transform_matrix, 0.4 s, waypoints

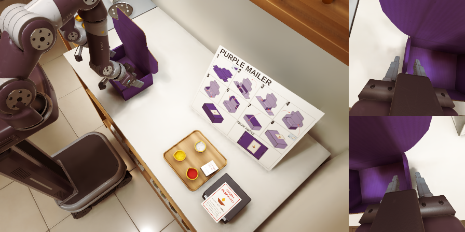R 439 -122 89, 54 4 -84, 0 -100 -5, 46. L 440 108 81, 57 -2 -82, -1 -100 2, 40. Base. Camera 167 -734 917, 30 39 -87, 78 -62 -1
right matrix: 0.845 0.003 0.535 0.439 -0.022 -0.999 0.040 -0.122 0.535 -0.046 -0.844 0.089; gripper: 0.046
left matrix: 0.823 -0.005 0.567 0.440 0.009 -1.000 -0.022 0.108 0.567 0.023 -0.823 0.081; gripper: 0.040
base: 0.000 0.000 0.000

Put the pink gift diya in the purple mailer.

right matrix: 0.963 -0.003 0.269 0.434 -0.017 -0.999 0.049 -0.123 0.269 -0.052 -0.962 0.130; gripper: 0.055
left matrix: 0.915 -0.015 0.404 0.438 0.019 -0.997 -0.080 0.110 0.404 0.081 -0.911 0.116; gripper: 0.049
